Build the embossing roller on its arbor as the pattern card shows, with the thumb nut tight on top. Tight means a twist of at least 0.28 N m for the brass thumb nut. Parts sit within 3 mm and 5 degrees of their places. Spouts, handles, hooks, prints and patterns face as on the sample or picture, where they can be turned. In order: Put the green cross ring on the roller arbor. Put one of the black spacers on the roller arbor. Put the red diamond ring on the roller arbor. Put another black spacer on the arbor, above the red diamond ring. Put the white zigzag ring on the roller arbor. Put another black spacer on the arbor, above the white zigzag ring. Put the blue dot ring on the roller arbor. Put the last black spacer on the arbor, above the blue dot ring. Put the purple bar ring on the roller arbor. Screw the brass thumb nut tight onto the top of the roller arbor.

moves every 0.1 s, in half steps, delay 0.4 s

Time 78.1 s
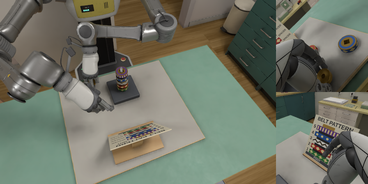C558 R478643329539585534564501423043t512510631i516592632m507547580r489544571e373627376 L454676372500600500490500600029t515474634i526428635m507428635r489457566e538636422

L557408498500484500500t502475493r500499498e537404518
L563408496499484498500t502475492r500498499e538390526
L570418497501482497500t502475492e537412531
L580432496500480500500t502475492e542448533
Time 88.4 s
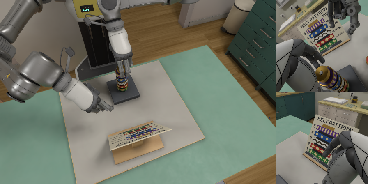C558 R478643329539585534564501423043t512510631i516592632m507547580r489543571e373627376 L490642366500600501457499590063t512488634i527406635m507410635r489457571e557596434

hold
L500498504
L492494518
L479490529
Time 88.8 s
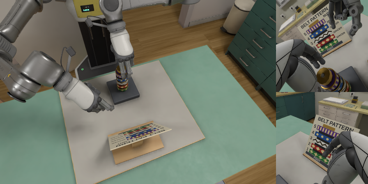C558 R478643329539585534564501423043t512510631i516592632m507547580r489543571e373627376 L491642365500600500457500590061t512488634i525410635m507410635r489457571e558597434

L463492520
L453496505
L450498510
L457500527m501508499
L474498546m500510499e490492497
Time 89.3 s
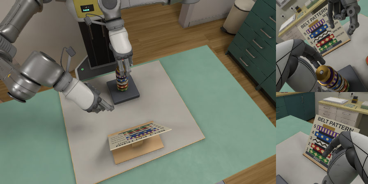C558 R478643329539585534564501423043t512510631i516592632m507547580r489543571e373627376 L489641368500600500457500590062t512488634i526410635m506408636r489457571e556596433

L491498557m500510499
L518498553
L537500542m499500500
L551500528m499497500
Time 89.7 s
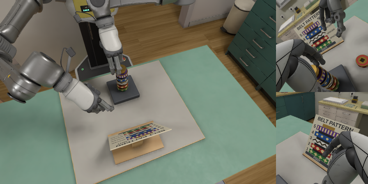C558 R478643329539585534564501423043t512510631i516592632m507547580r489543571e373627376 L479641371500600500457500590063t512488634i526410635m508406635r489457571e551595430

L554500514
L550500492
L541498472
L525498459
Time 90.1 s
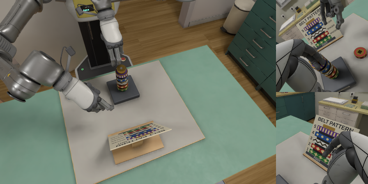C558 R478643329539585534564501423043t512510631i516592632m507547580r489543571e373628376 L484641381500600500457500590060t512488634i526410635m507413635r489457571e558594436

L508500452i501491500
L481502454i503487501m500499501
L457500459i503486501e457500465
L438500472i504494500e450494463
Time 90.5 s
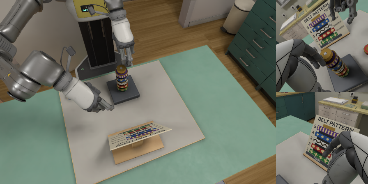C558 R478643330539585534564501423043t512510631i516592632m507547580r489543571e373628376 L492641379500600500457500590057t512488634i525418635m506411635r489457571e563596439

L438498487i503500500
L448498509i500504500m501504499
L460498530i499505500m501507499
L475498548i499504500m500508499
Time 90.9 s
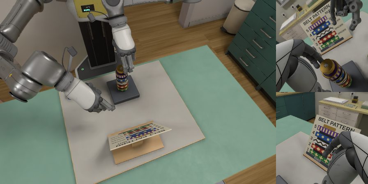C558 R479643329539586534564501423043t512510631i516592632m507547580r489543571e373627375 L491641370500600501456499590064t512488634i525405635m506410636r489457571e559596435

L489498555m499509499
L515498552i500501500m499508499
L538500544
L552500530m499499500
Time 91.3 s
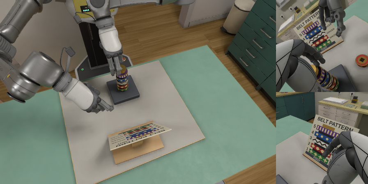C558 R478643329539585534564501423043t512510631i516592632m507547580r489543571e373627376 L480641370500600500457500590065t512488634i526408635m508405636r489457571e551595430

L555500516m500497501
L548498493m500496501
L541498472
L525500459
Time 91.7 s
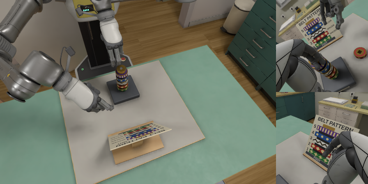C558 R478643329539585534564501423043t512510631i516592632m507547580r489543571e373627376 L484641381500600499457500590059t512488634i526410635m507415635r489457571e558595436

L508502452i501491501e487504488
L480502452i502487501
L455500459i503487500
L439500474i503495500
